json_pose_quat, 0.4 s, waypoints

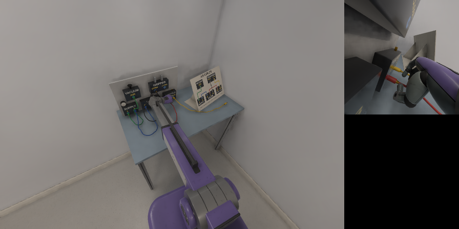R 846 -154 58, 38 -34 -86, 11 -91 40, 6, tips 17 30 104, 18 66 105, 7 36 84, -9 31 77, -18 32 67. Base. Camera 31 141 775, 65 -26 -72, -37 -93 0
{"arm": {"position": [0.846, -0.154, 0.058], "rotation": [0.193, 0.961, 0.091, 0.179], "gripper": 0.006, "thumb": [0.017, 0.030, 0.104], "index": [0.018, 0.066, 0.105], "middle": [0.007, 0.036, 0.084], "ring": [-0.009, 0.031, 0.077], "little": [-0.018, 0.032, 0.067]}, "base": [0.000, 0.000, 0.000]}

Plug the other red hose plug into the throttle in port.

{"arm": {"position": [0.823, -0.164, 0.067], "rotation": [0.192, 0.959, 0.088, 0.190], "gripper": 0.007, "middle": [0.006, 0.036, 0.086], "little": [-0.018, 0.033, 0.070]}}
